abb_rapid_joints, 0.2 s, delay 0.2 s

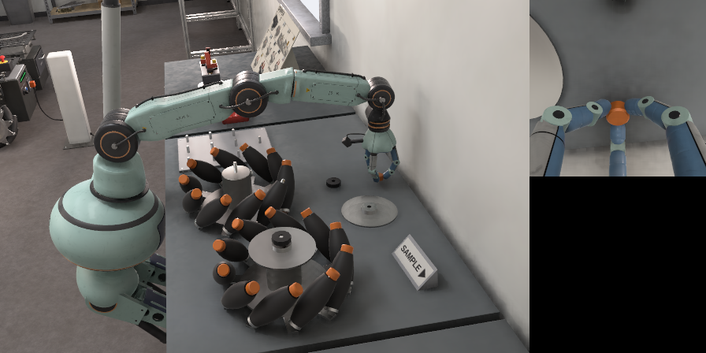R joints 4 59 31 0 78 -59, 678 -50 30, 2 -1 -100, 58 82 0, 20, tips 0 -17 146, 16 8 146, -16 9 146. Torso joints 169. Base. Camera 290 -1462 895, 4 86 -51, 99 -8 -7
MoveAbsJ [3.9,58.9,30.7,0.1,78.0,-58.5], vmax, fine, tool0;
g_MoveTo 19.6;
Set_thumb [0.0,-17.2,145.7];
Set_index [15.5,8.3,145.7];
Set_middle [-16.1,9.3,145.6];
Set_torso [169.5];
Set_base [0.0,0.0,0.0];

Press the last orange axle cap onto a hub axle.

MoveAbsJ [3.2,46.6,49.0,-8.6,82.7,-57.9], vmax, fine, tool0;
g_MoveTo 4.8;
Set_thumb [0.0,-3.9,139.3];
Set_index [-1.5,-0.7,136.7];
Set_middle [-0.1,-0.7,136.6];
Set_base [0.0,-0.1,0.0];
